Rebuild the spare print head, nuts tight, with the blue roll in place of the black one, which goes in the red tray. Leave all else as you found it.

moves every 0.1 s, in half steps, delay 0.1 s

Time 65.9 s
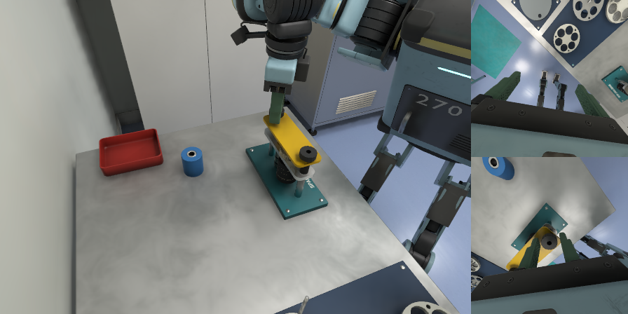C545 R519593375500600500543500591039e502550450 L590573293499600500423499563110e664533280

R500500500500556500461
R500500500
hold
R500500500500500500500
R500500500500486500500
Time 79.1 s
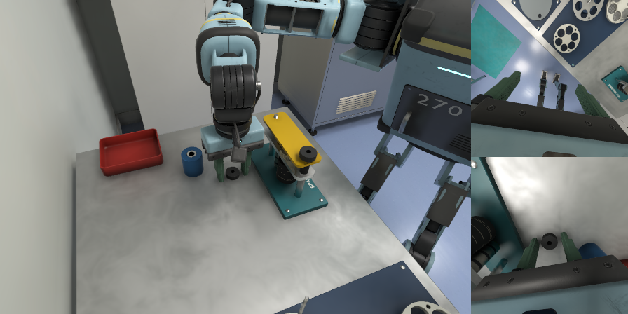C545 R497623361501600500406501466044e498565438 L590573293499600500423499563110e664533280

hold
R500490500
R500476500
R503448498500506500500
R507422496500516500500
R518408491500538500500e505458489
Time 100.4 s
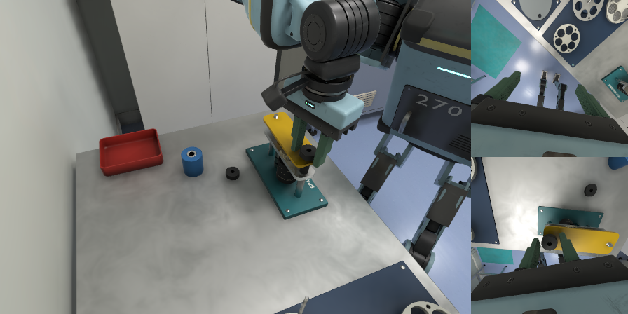C545 R530593346500600500455500589038e504542419 L590573293499600500423499563110e664533280

R500500500500618500500e507480503
R498500501500614500500
R500498500500598500500
R500500500500576500461
R500500500500546500500
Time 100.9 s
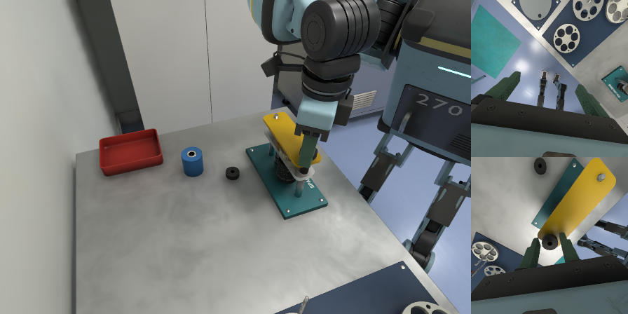C545 R530593346500600500548500588031e505538419 L590573293499600500423499563110e664533280

hold
hold
hold
R499500498500478500500e501498502
R499500498500450500500
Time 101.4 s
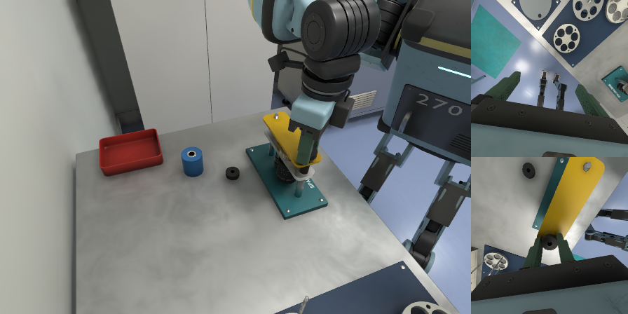C545 R530593346500600500549500587028e505537419 L590573293499600500423499563110e664533280

R501500497500422500500
R502500499500398500500
R502500499500384500500e493516500
R500500500500382500500
R500500500500384500500
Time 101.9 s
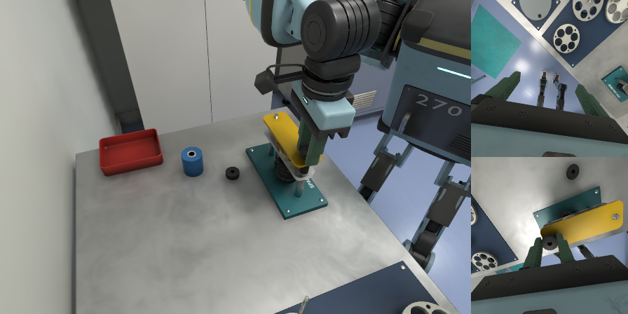C545 R530593346500600500459500591028e504542419 L590573293499600500423499563110e664533280

R500500500500382500500e494516499
R501500502500384500500
R501500502500384500500
R499500503500382500500
R499500503500382500500e496512501
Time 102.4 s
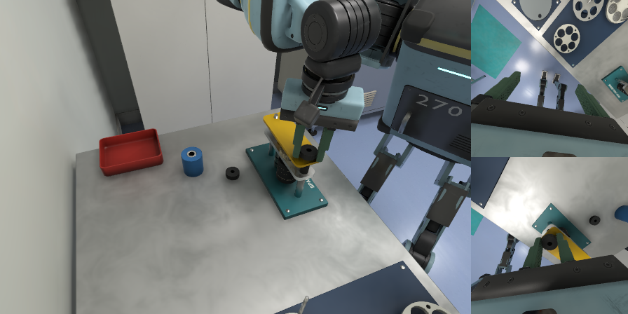C545 R530593346500600500401500515028e503546418 L590573292499600500423499563110e664533280

R498500501500384500500
R498500501500384500500
R497500502500382500500
R497500502500384500500e497512499
R496500501500384500500
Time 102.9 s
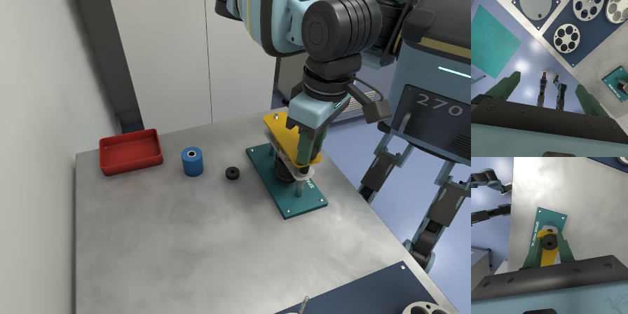C545 R530593346501600500451500413028e501551417 L590573293499600500423499563110e664533280

R496500501501382502500
R496500501499382503500e498512497
R494500499500384500500
R494500499501384502500
R496500498498384501500e499508498
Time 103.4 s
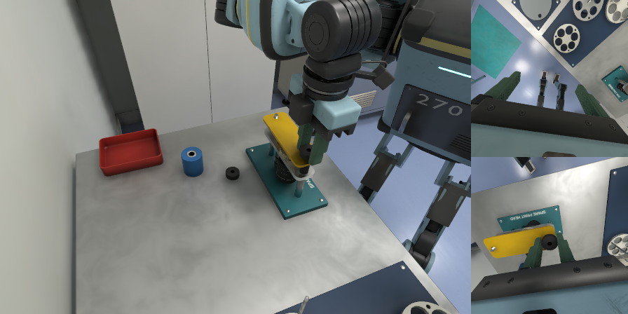C545 R530592347501600501556500417028e501555416 L590573293499600500423499563110e664533280

R496500498498384501500
R496500498498384501500
R496500498498400501500
R498500497498424501500
R498500497498454501500
